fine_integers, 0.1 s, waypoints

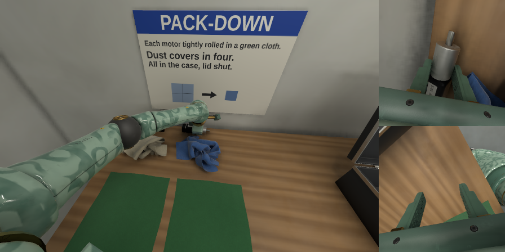R 340 -317 193, 0 0 -100, -99 10 0, 58. L 713 211 24, 46 12 -88, -85 -20 -48, 35. Base. Head 23 40. Camera 164 33 533, 70 30 -65, 39 -92 0
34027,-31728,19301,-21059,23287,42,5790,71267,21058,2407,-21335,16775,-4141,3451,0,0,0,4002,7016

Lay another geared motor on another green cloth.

33991,-31710,19332,-21086,23314,71,5790,71115,20968,3039,-21291,16776,-4136,2480,7,66,-8,3980,7014
